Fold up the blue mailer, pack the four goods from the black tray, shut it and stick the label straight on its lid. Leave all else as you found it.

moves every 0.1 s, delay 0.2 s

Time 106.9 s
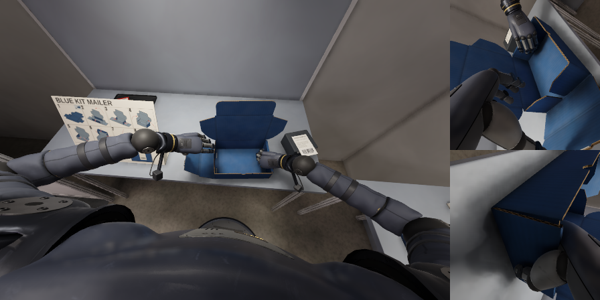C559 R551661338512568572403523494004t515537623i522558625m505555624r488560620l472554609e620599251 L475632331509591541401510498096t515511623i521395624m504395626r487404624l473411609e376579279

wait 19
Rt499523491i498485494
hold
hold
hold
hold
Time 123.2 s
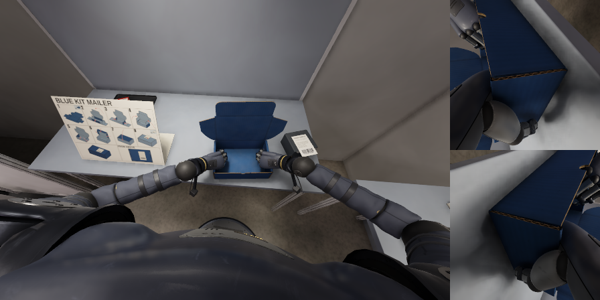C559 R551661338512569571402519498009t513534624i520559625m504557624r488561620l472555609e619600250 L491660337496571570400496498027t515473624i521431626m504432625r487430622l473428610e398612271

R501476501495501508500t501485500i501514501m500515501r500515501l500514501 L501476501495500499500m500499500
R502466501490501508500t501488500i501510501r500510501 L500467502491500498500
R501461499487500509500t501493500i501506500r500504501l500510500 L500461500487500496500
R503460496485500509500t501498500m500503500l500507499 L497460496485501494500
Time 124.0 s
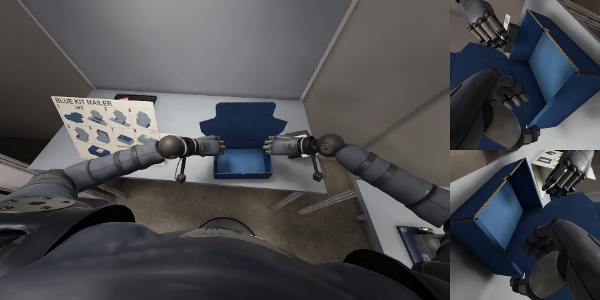C559 R555637335495587550400495499040t515519624i521574625m504574625r488575622l473577609e628584252 L487636334505587549400506499040t515481624i521426625m504425625r487425622l473423609e389597283

R540483489489499504500 L461483488490501496500
R531488492492499503500 L470488492492500496500
R517493496495500502500 L483494496495500498500
R506499499
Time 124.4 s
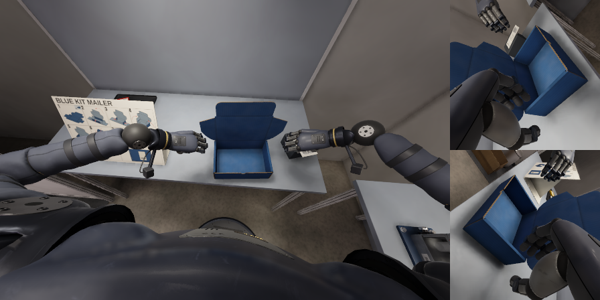C559 R572627329487593533401487499040t515519624i521574625m504574625r488575622l473577609e634575247 L470627328512593534401513499040t515481624i521426625m504425625r487425622l473423609e373574278

hold
hold
hold
hold
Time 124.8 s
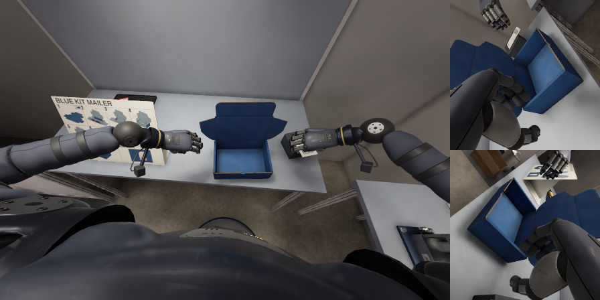C559 R575626328486594531401486499040t515519624i521574625m504574625r488575622l473577609e635573245 L467626327513594531401514499040t515481624i521426625m504425625r487425622l473423609e370568275

R500500499
L500501499
R501500499
hold
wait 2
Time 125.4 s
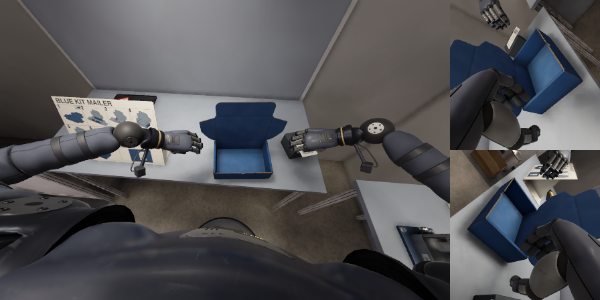C559 R575626328486594531401486499040t515519624i521574625m504574625r488575622l473577609e635573245 L467627327513594531401514499040t515481624i521426625m504425625r487425622l473423609e370568275

R506489492498504500500 L487489502498496500500
R514476485495509500500 L475477503495491500500
R519468479494512499500 L468469503494488500500
R520465477493514499500 L465467503493486500500
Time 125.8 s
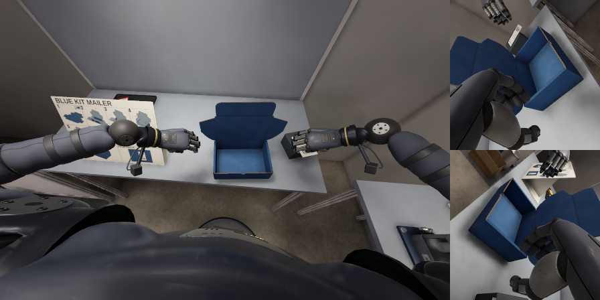C559 R577623325488595529401486504040t515519624i521574625m504574625r488575622l473577609e635572242 L463623327511595529401513494040t515481624i521426625m504425625r487425622l473423609e369565273

R521464477493514499500 L463466505493486500500
R522464477492514500500 L463467506492486501500
R522464478492514500500 L463466506492486501500
R522465477492514500500 L463466505493486500500
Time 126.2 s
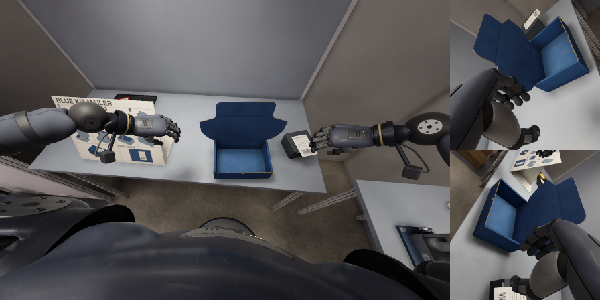C559 R586608316494598521404489525040t515519624i521574625m504574625r488575622l473577609e639558231 L448609329506598521404512473040t515481624i521426625m504425625r487425622l473423609e365545265

R521464477493514499500 L463466504493486500500
R521464477493514499500 L463467504492486501500
R521465478492514500500 L463467505492487501500
R521468480493513500500 L465469506493487500500
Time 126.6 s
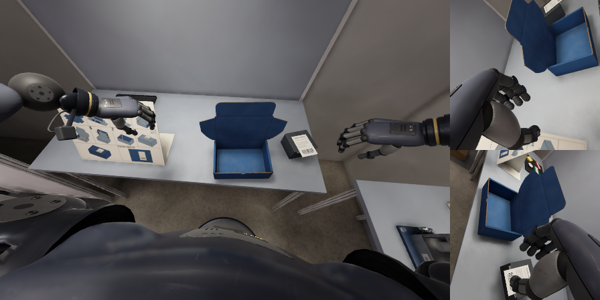C559 R596592305498599511412493546040t515519624i521574625m504574625r488575622l473577609e639545217 L432594331502599511413507452040t515481624i521426625m504425625r487425622l473423609e366529254

R517474484494511499500 L471475505494489500500
R512480487495508499500e495493487 L479481503496492501500
R507489493497504500500 L489490501498496501500
L497497501
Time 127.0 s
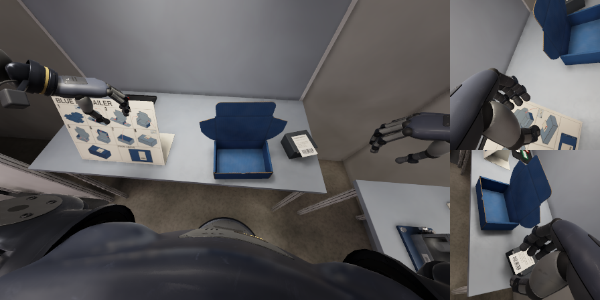C559 R604579297500600502422499562040t515519624i521574625m504574625r488575622l473577609e635535206 L418582333501600501422501437040t515481624i521426625m504425625r487425622l473423609e368523247

hold
hold
hold
hold
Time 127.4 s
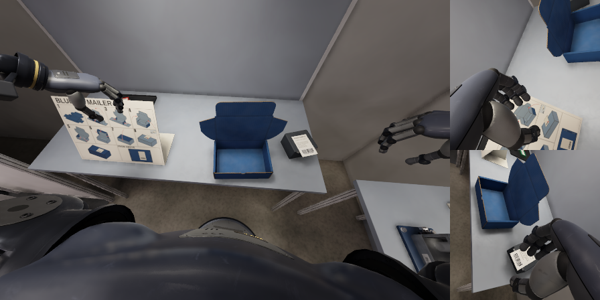C559 R605577295500600500423500564040t515519624i521574625m504574625r488575622l473577609e634535204 L416580333500600500424500435040t515481624i521426625m504425625r487425622l473423609e368522246

B500500502
B500500507
B500500515
B500500524
R499500500 L498500499 B500500533
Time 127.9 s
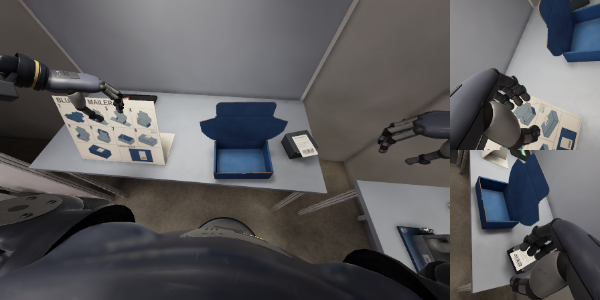C559 R605578295500600500423500564040t515519624i521574625m504574625r488575622l473577609e634535206 L416580333500600500424500435040t515481624i521426625m504425625r487425622l473423609e368522245

B500500540
R499500501 B500500546
B500500552
B500500559
